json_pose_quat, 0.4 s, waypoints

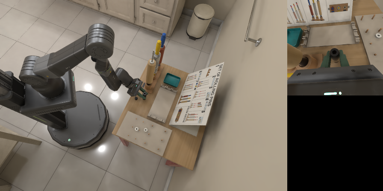R 603 -140 69, 59 -44 -67, -60 -80 0, 24. Base. Camera 454 -541 1092, 13 36 -92, 97 -24 4
{"arm": {"position": [0.603, -0.140, 0.069], "rotation": [0.128, 0.867, -0.289, 0.384], "gripper": 0.024}, "base": [0.000, 0.000, 0.000]}

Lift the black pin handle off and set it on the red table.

{"arm": {"position": [0.602, -0.140, 0.056], "gripper": 0.000}}
